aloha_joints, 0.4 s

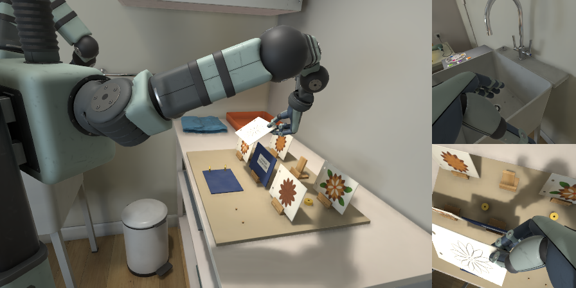R joints 135 55 40 77 64 -45 11, 513 -350 220, -1 86 -51, 32 -48 -82, 0, tips 13 32 105, 20 42 106, 6 43 106, -9 35 48. L joints 166 12 16 144 71 -14 124, 348 396 265, 53 35 -77, 55 -83 0, 81, tips 13 10 103, 18 -89 104, 3 -89 105, -11 -90 102. Torso joints 705. Base. Camera -233 -599 472, 79 48 -38, 53 -85 4
[2.898, 0.206, 0.271, 2.512, 1.235, -0.246, 2.160, 1.00, 0.013, 0.010, 0.103, 0.018, -0.089, 0.104, 0.003, -0.089, 0.105, -0.011, -0.090, 0.102, 2.357, 0.968, 0.701, 1.343, 1.121, -0.780, 0.193, 0.00, 0.013, 0.032, 0.105, 0.020, 0.042, 0.106, 0.006, 0.043, 0.106, -0.009, 0.035, 0.048, 0.705, 0.000, 0.000, 0.000]

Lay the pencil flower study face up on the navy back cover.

[2.898, 0.206, 0.271, 2.511, 1.235, -0.246, 2.160, 1.00, 0.013, 0.010, 0.103, 0.018, -0.089, 0.104, 0.003, -0.089, 0.105, -0.011, -0.090, 0.102, 2.234, 1.049, 0.767, 1.496, 1.091, -0.849, 0.367, 0.01, 0.014, 0.039, 0.102, 0.019, 0.038, 0.104, 0.005, 0.040, 0.104, -0.009, 0.036, 0.048, 0.705, 0.000, 0.000, 0.000]
